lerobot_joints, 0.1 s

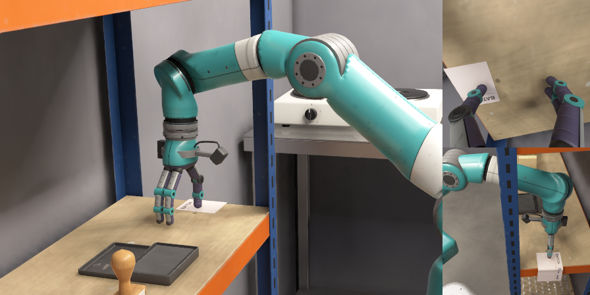R joints 58 45 59 -23 91 -122, 333 -411 964, 6 4 -100, 81 59 7, 90, tips 0 -53 122, 10 52 123, -10 52 123. Torso joints 523. Camera 758 716 1380, -40 -88 -25, -91 42 -4
{"j1.pos": 58.2, "j2.pos": 44.8, "j3.pos": 59.3, "j4.pos": -22.9, "j5.pos": 90.7, "j6.pos": -122.0, "grip.pos": 85, "thumb_x.pos": 0.0, "thumb_y.pos": -53.2, "thumb_z.pos": 121.7, "index_x.pos": 9.7, "index_y.pos": 51.5, "index_z.pos": 123.2, "middle_x.pos": -9.7, "middle_y.pos": 51.5, "middle_z.pos": 123.1, "t1.pos": 523.0}

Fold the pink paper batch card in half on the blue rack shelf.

{"j1.pos": 57.9, "j2.pos": 44.8, "j3.pos": 60.0, "j4.pos": -22.1, "j5.pos": 90.1, "j6.pos": -121.6, "grip.pos": 84, "thumb_x.pos": 0.0, "thumb_y.pos": -52.1, "thumb_z.pos": 122.6, "index_x.pos": 9.7, "index_y.pos": 51.0, "index_z.pos": 123.0, "middle_x.pos": -9.7, "middle_y.pos": 51.0, "middle_z.pos": 122.9, "t1.pos": 522.7}
